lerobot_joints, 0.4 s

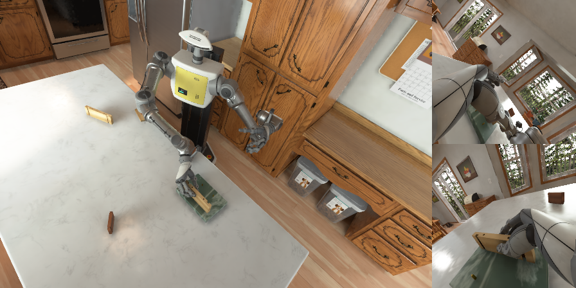R joints 90 3 -69 52 -148 42 -56, 750 336 994, 27 78 -57, 96 -27 8, 12, tips 17 40 135, 26 69 136, 6 66 134, -11 64 132. L joints 4 47 47 135 77 -63 88, 501 457 1209, 56 -83 -4, -83 -55 -6, 104, tips 9 10 133, 25 -112 135, 7 -113 135, -11 -113 131. Torso joints 656. Base. Camera 1307 472 1959, -67 -12 -73, -36 92 18
{"right_j1.pos": 90.3, "right_j2.pos": 2.6, "right_j3.pos": -69.2, "right_j4.pos": 51.6, "right_j5.pos": -148.4, "right_j6.pos": 42.0, "right_j7.pos": -56.3, "right_grip.pos": 11, "right_thumb_x.pos": 16.7, "right_thumb_y.pos": 39.7, "right_thumb_z.pos": 134.7, "right_index_x.pos": 26.4, "right_index_y.pos": 69.0, "right_index_z.pos": 135.9, "right_middle_x.pos": 6.0, "right_middle_y.pos": 66.1, "right_middle_z.pos": 134.5, "right_ring_x.pos": -10.9, "right_ring_y.pos": 63.7, "right_ring_z.pos": 131.5, "left_j1.pos": 4.3, "left_j2.pos": 47.3, "left_j3.pos": 46.5, "left_j4.pos": 135.0, "left_j5.pos": 76.9, "left_j6.pos": -62.7, "left_j7.pos": 87.8, "left_grip.pos": 100, "left_thumb_x.pos": 8.8, "left_thumb_y.pos": 9.9, "left_thumb_z.pos": 133.1, "left_index_x.pos": 24.9, "left_index_y.pos": -112.5, "left_index_z.pos": 134.8, "left_middle_x.pos": 6.5, "left_middle_y.pos": -112.5, "left_middle_z.pos": 135.3, "left_ring_x.pos": -11.4, "left_ring_y.pos": -113.1, "left_ring_z.pos": 131.3, "t1.pos": 656.4, "forward.pos": 0.0, "left.pos": 0.0, "turn_left.pos": 0.0}

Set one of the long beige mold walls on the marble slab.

{"right_j1.pos": 89.9, "right_j2.pos": 2.3, "right_j3.pos": -69.4, "right_j4.pos": 51.4, "right_j5.pos": -149.0, "right_j6.pos": 41.8, "right_j7.pos": -55.9, "right_grip.pos": 0, "right_thumb_x.pos": 19.2, "right_thumb_y.pos": 51.6, "right_thumb_z.pos": 131.0, "right_index_x.pos": 25.6, "right_index_y.pos": 64.0, "right_index_z.pos": 134.3, "right_middle_x.pos": 6.3, "right_middle_y.pos": 61.0, "right_middle_z.pos": 132.3, "right_ring_x.pos": -11.9, "right_ring_y.pos": 62.8, "right_ring_z.pos": 131.6, "left_j1.pos": 4.3, "left_j2.pos": 47.3, "left_j3.pos": 46.5, "left_j4.pos": 134.9, "left_j5.pos": 76.9, "left_j6.pos": -62.7, "left_j7.pos": 87.8, "left_grip.pos": 100, "left_thumb_x.pos": 8.8, "left_thumb_y.pos": 9.9, "left_thumb_z.pos": 133.1, "left_index_x.pos": 24.9, "left_index_y.pos": -112.5, "left_index_z.pos": 134.8, "left_middle_x.pos": 6.5, "left_middle_y.pos": -112.5, "left_middle_z.pos": 135.3, "left_ring_x.pos": -11.4, "left_ring_y.pos": -113.1, "left_ring_z.pos": 131.3, "t1.pos": 656.4, "forward.pos": 0.0, "left.pos": 0.0, "turn_left.pos": 0.0}
